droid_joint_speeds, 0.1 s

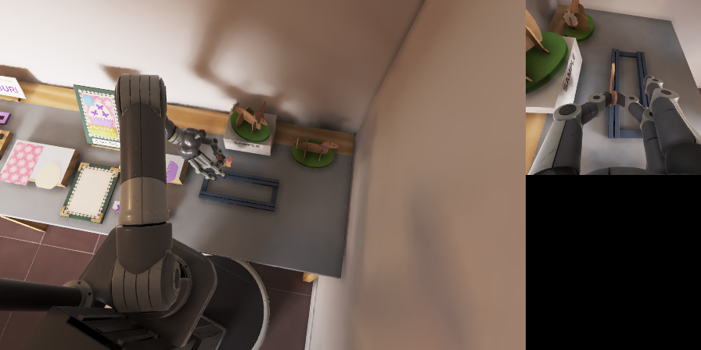R joints -30 70 14 92 140 -79 94, 513 150 121, 16 -73 -67, -96 -28 7, 0, tips 0 -13 175, 30 62 189, 0 8 177, -30 62 186. Torso joints 956. Base. Camera 114 -244 1308, 33 17 -93, 46 -89 0

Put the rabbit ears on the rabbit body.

[0.31, -0.36, -0.12, 0.48, -0.67, 0.39, -0.27, 1.00, 0.000, 0.000, 0.000, 0.000, 0.000, 0.000, 0.000, 0.000, 0.000, 0.000, 0.000, 0.000, 0.000, 0.000, 0.000, 0.00]
